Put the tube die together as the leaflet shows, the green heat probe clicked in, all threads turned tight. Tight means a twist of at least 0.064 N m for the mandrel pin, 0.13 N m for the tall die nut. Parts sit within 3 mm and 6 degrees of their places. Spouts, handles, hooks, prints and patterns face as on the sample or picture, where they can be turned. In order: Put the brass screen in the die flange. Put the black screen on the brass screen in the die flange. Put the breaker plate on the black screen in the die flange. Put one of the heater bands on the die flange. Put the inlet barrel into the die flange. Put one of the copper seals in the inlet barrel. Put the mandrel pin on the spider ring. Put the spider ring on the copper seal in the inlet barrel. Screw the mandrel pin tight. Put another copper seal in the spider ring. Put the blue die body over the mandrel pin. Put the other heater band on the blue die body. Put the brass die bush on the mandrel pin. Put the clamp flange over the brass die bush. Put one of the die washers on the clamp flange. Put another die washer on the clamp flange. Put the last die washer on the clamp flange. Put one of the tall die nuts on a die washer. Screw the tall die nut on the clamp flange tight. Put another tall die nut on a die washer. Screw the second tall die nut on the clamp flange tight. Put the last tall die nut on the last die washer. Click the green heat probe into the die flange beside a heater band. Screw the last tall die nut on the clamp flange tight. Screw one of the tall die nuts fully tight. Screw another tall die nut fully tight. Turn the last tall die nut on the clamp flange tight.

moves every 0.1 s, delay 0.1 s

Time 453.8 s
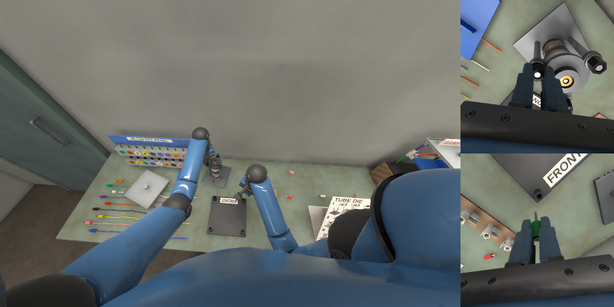C555 R523686323496600509419492558012e554656249 L467687367500600500595500531016e455637288

L499498500500512500500
hold
hold
L499498500500500500510
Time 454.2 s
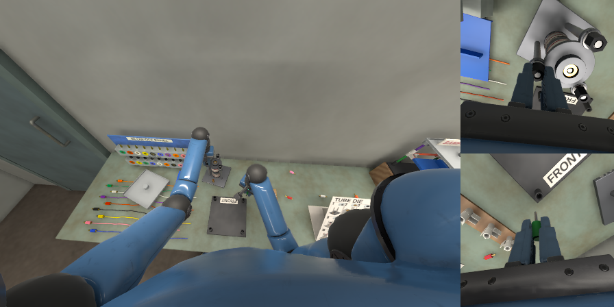C555 R523686323496600509419492558012e554656249 L467688367500600500600500502016e455637288

hold
hold
hold
L500500499500489500500
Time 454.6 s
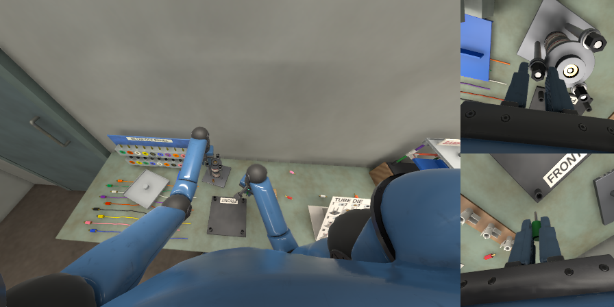C555 R523686324496600509419492558012e554656249 L467687367500600500600500502026e455637288

L500500499500467500500
L501500500500450500500
L501500500500443500500
L500500500500442500500
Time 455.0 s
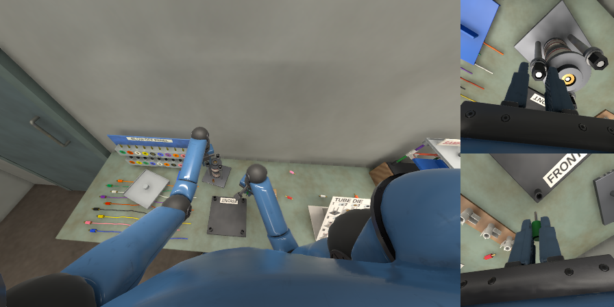C555 R523686323496600509419492558012e554656249 L467687367500600500590500545026e455637288

L499500500500443500500
L500500500500443500500
L500500499500442500500
L500499499500442500500
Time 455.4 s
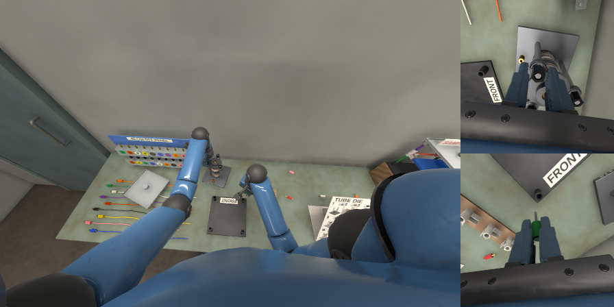C555 R523686324496600509419492558012e554656249 L467687367500600500523500597026e455637288

L500499500499443500500
L500500500500443500500
L500500500500443500500
L500500500500443500500
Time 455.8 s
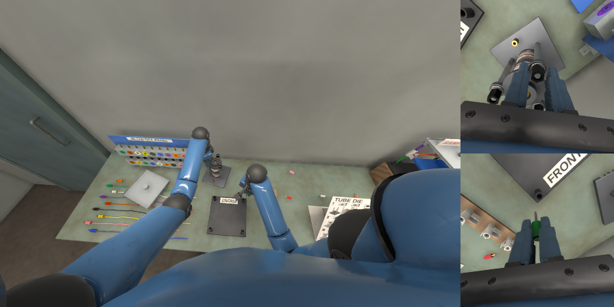C555 R523686324496600509419492558012e554656249 L467687367500600500440500580026e455637288

L500499500500443500500
L500500499500442500500
L500500499500443500500
L500500500500443500500
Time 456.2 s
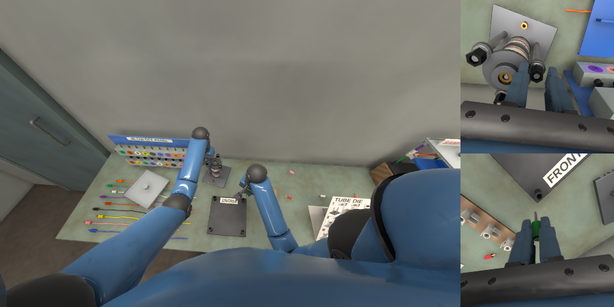C555 R523686324496600509419492558012e554656249 L467687367500600500400500505026e455637288

L500499500500442500500
L500499500500443500500
L500500500500443500500
L500500500500442500500
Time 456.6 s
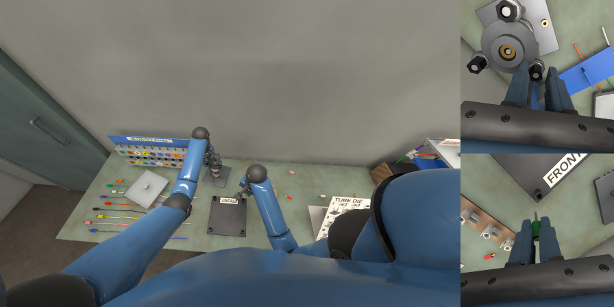C555 R523686324496600509419492558012e554656249 L467687367500600500431500427026e455637289

L500500500501443500500
L500500500501443500500
L500500499500443500500
L500499500500454500480
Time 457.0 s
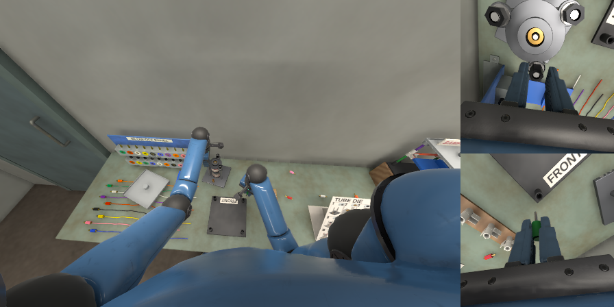C555 R523686323496600509419492558012e554656249 L467687367500600500512500401026e455637288

L500499500500476500500
hold
hold
hold
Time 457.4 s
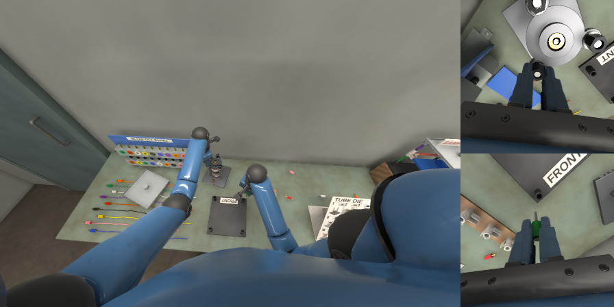C555 R523686323496600509419492558012e554656249 L467687367500600500552500415017e455637288

hold
hold
hold
L501500499500525500500
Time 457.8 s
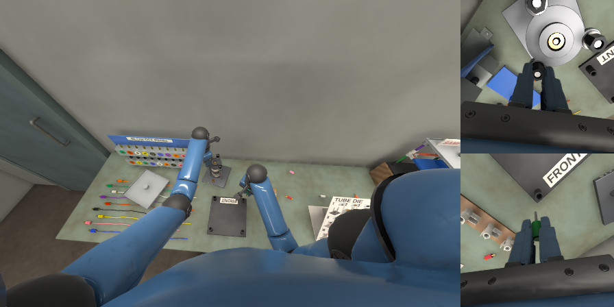C555 R523686323496600509419492558012e554656249 L467687367500600500552500415016e455637288

L501500499500549500500
L501500499500558500500
L501500498500559500500
L501500498500559500500
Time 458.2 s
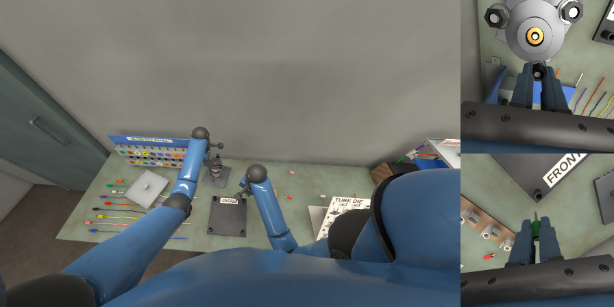C555 R523686323496600509419492558012e554656249 L467687367500600500486500401016e455637288

L501500498500560500500
L501500498499559500500
L500500497499559500500
L500500497499560500500
